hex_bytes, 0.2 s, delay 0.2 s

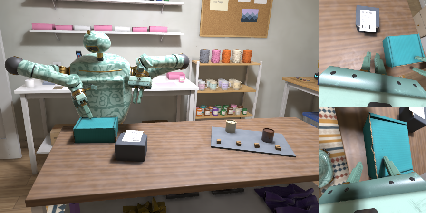R -345 460 1197, 49 79 -37, 15 -50 -85, 61. L -104 353 1158, -14 82 -56, -97 1 25, 13. Base. Camera 528, 1 31 95, 100 -2 0

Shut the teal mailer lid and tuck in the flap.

83084B77680080080071F84A78983D6FD81178FE24800800800
